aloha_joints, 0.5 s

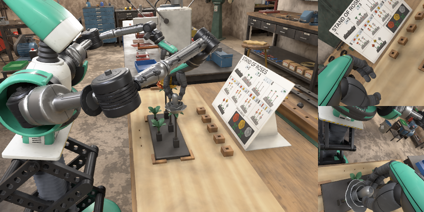R joints 118 32 -93 71 139 -102 -89, 500 -105 246, 1 0 -100, -72 70 0, 19, tips 15 29 125, 24 63 125, 6 62 125, -10 40 66, -21 39 59. L joints 134 75 -109 102 99 -63 3, 550 319 215, 0 0 -100, -91 41 0, 30, tips 15 -24 124, 23 -69 125, 6 -69 125, -10 -40 66, -21 -39 60. Torso joints 188. Base. Camera 360 -895 598, 9 89 -44, 99 -12 -4
[2.332, 1.302, -1.910, 1.779, 1.724, -1.096, 0.054, 0.32, 0.015, -0.024, 0.124, 0.023, -0.069, 0.125, 0.006, -0.069, 0.125, -0.010, -0.040, 0.066, -0.021, -0.039, 0.060, 2.063, 0.560, -1.622, 1.242, 2.431, -1.775, -1.550, 0.20, 0.015, 0.029, 0.125, 0.024, 0.063, 0.125, 0.006, 0.062, 0.125, -0.010, 0.040, 0.066, -0.021, 0.039, 0.059, 0.188, 0.000, 0.000, 0.000]

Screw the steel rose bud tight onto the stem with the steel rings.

[2.330, 1.303, -1.911, 1.780, 1.723, -1.094, 0.053, 0.32, 0.015, -0.024, 0.124, 0.023, -0.069, 0.125, 0.006, -0.069, 0.125, -0.010, -0.040, 0.066, -0.021, -0.039, 0.060, 2.156, 0.832, -1.691, 1.608, 2.322, -1.299, -0.889, 0.00, 0.018, 0.057, 0.113, 0.022, 0.051, 0.121, 0.006, 0.050, 0.120, -0.010, 0.040, 0.061, -0.021, 0.040, 0.055, 0.189, 0.000, 0.000, 0.000]
